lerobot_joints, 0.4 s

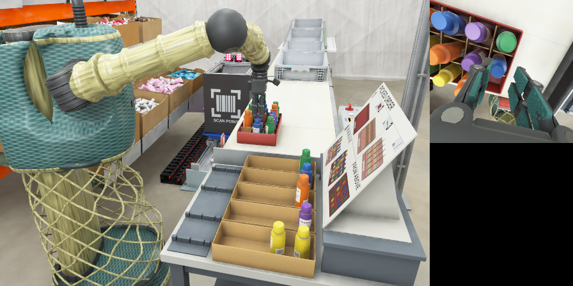R joints 111 14 67 96 -71 -70 91, 707 123 152, 0 0 -100, -27 -96 0, 37. Torso joints 569. Base. Camera 522 -1269 631, -1 91 -41, 100 0 -2
{"j1.pos": 110.9, "j2.pos": 13.5, "j3.pos": 66.5, "j4.pos": 96.2, "j5.pos": -70.7, "j6.pos": -70.5, "j7.pos": 90.7, "grip.pos": 33, "t1.pos": 568.7, "forward.pos": 0.0, "left.pos": 0.0, "turn_left.pos": 0.0}

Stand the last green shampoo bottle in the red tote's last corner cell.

{"j1.pos": 112.6, "j2.pos": 20.5, "j3.pos": 66.1, "j4.pos": 97.1, "j5.pos": -70.1, "j6.pos": -72.8, "j7.pos": 84.6, "grip.pos": 38, "t1.pos": 568.7, "forward.pos": 0.0, "left.pos": 0.1, "turn_left.pos": 0.0}
